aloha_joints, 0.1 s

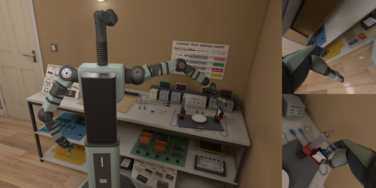R joints 137 68 -57 56 1 -14 25, 163 -844 937, 4 -3 -100, -15 -99 2, 21, tips 12 21 105, 20 55 105, 5 55 104, -8 33 55. L joints 154 146 -44 65 -26 -1 -131, 167 304 527, 1 -2 -100, -100 0 -1, 81, tips 13 10 103, 18 -89 104, 3 -90 105, -11 -90 102. Torso joints 783. Base. Camera -1144 -175 1620, 91 -5 -40, -4 -100 3
[2.696, 2.551, -0.773, 1.126, -0.450, -0.024, -2.282, 1.00, 0.013, 0.010, 0.103, 0.018, -0.089, 0.104, 0.003, -0.090, 0.105, -0.011, -0.090, 0.102, 2.399, 1.186, -1.002, 0.973, 0.018, -0.252, 0.428, 0.26, 0.012, 0.021, 0.105, 0.020, 0.055, 0.105, 0.005, 0.055, 0.104, -0.008, 0.033, 0.055, 0.783, 0.000, 0.000, 0.000]

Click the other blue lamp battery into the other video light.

[2.694, 2.548, -0.773, 1.135, -0.452, -0.018, -2.284, 1.00, 0.013, 0.010, 0.103, 0.018, -0.089, 0.104, 0.003, -0.089, 0.105, -0.011, -0.090, 0.102, 2.379, 1.207, -0.973, 0.955, 0.021, -0.263, 0.421, 0.30, 0.012, 0.022, 0.104, 0.021, 0.058, 0.106, 0.005, 0.058, 0.106, -0.008, 0.033, 0.054, 0.782, 0.000, 0.000, 0.000]
